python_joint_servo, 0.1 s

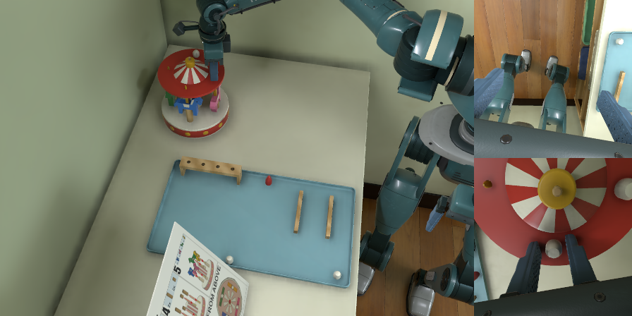R joints 88 131 -95 84 -88 83 15, 56 -711 964, 1 -2 -100, -88 -48 0, 30. L joints 100 8 -86 102 -80 93 -85, 349 -47 1061, 0 0 -100, 0 -100 0, 110. Torso joints 422. Base. Camera 877 -272 1870, -53 -24 -82, -40 91 -1
right.servo_j([1.527, 2.282, -1.650, 1.473, -1.536, 1.440, 0.259])
right.gripper.move(0.030)
left.servo_j([1.739, 0.143, -1.507, 1.789, -1.390, 1.620, -1.486])
left.gripper.move(0.110)
torso.move(0.422)
base.move(0.000, 0.000, 0.000)

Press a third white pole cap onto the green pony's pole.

right.servo_j([1.499, 2.287, -1.592, 1.477, -1.522, 1.478, 0.259])
left.servo_j([1.738, 0.144, -1.507, 1.790, -1.390, 1.619, -1.486])
